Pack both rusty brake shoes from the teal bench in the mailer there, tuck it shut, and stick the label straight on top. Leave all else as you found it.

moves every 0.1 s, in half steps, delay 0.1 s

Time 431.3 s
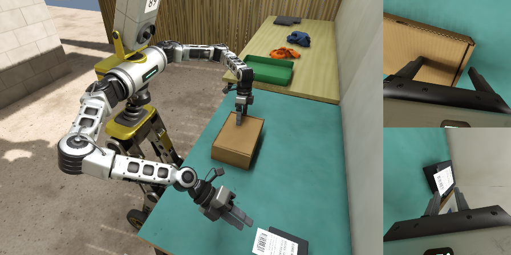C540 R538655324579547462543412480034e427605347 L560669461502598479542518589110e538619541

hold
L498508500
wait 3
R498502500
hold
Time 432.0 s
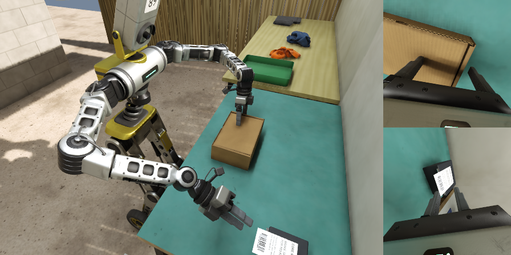C540 R538655324579547462543412480034e426605347 L560669461502598479542519589110e538619541

R498500500
hold
hold
hold
R506522497 L500490500
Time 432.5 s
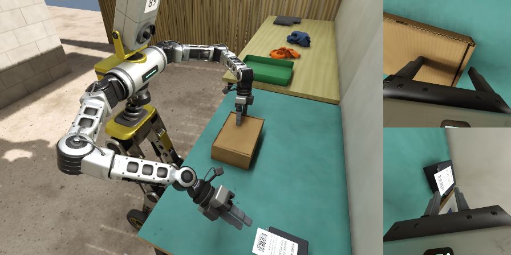C540 R538655324579547462543412480034e426605347 L560669461502598479542519589110e538619541

R511542496 L500470500504504499460
R519548493500498500500 L506454499504514497460
R525540489e529536505 L510450498505526495460
R528530487e525536506 L517456495507542495460
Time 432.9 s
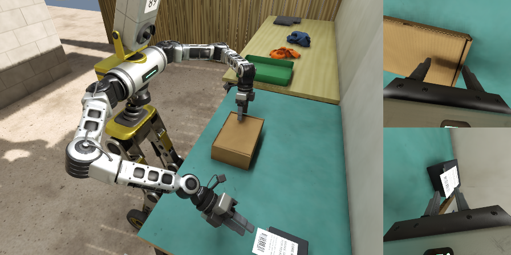C540 R542664323580547463543412480034e431611348 L561661460502598481552515584067e539615539

R530518486 L521466492509556492460
R528506487 L525474491510568490463
R521500492500500500466 L529480493512576490500e507472462
R509500494 L529484493513578492500e506478456
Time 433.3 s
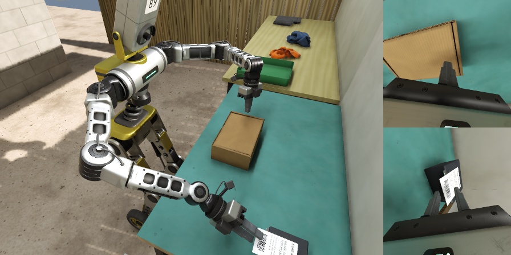C540 R548667320580548463543412480031e437614349 L566655459500599489587505549000e540611532

R502498498e498508500 L527482491511574494500e507480458
R498490502e496502499 L523486494509564496500
R494490503 L519488494508550497500
R493468505 L510492498504528497500
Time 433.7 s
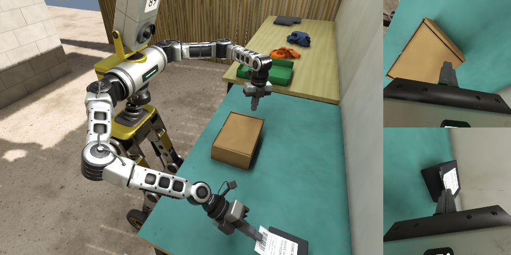C540 R548665320580547463543412480000e437613349 L572651457500600496600500503000e541607524

R491450504
R491436504
R491430506
R491436504
